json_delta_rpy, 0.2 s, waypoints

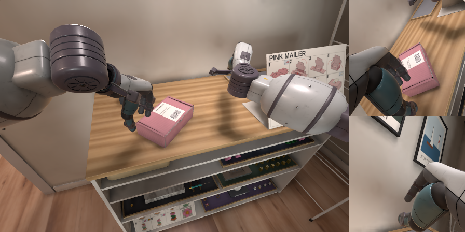R 982 -204 203, 82 -1 -57, 53 -36 77, 14, tips 21 34 153, 23 83 155, 9 54 93. L 598 137 176, 4 8 -100, -94 33 -1, 51, tips 22 -22 153, 30 -94 155, 6 -94 155. Base. Head 4 41. Camera 230 6 512, 75 5 -66, 7 -100 0

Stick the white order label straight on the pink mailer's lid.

{"right": {"position": {"x": -0.6, "y": 0.3, "z": 0.7}, "thumb": {"thumb_x": -0.1, "thumb_y": -0.7, "thumb_z": -0.3}, "index": {"index_x": -0.1, "index_y": -0.1, "index_z": 0.0}, "middle": {"middle_x": 0.0, "middle_y": -0.2, "middle_z": 0.2}}, "left": {"position": {"x": -0.7, "y": 0.5, "z": 0.3}, "thumb": {"thumb_x": 0.1, "thumb_y": 0.2, "thumb_z": 0.0}, "index": {"index_x": 0.1, "index_y": -0.2, "index_z": 0.0}, "middle": {"middle_x": 0.0, "middle_y": -0.1, "middle_z": 0.0}}, "base": {"forward": -0.1, "left": 0.2, "turn_left": 0.0}, "head": {"pan": 0.1, "tilt": 0.0}}
